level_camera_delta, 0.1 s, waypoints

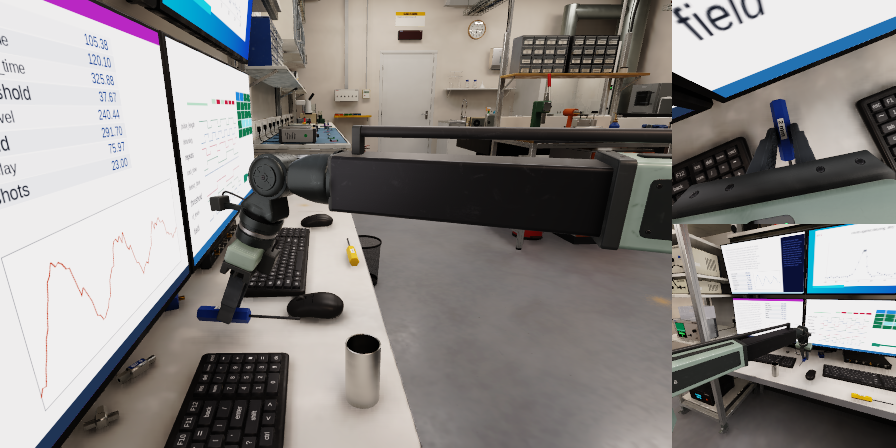R -188 335 582, -38 92 5, 11 -1 99, 23. Camera 387, 0 29 96, 100 1 0

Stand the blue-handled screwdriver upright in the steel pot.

R500479500500500500477
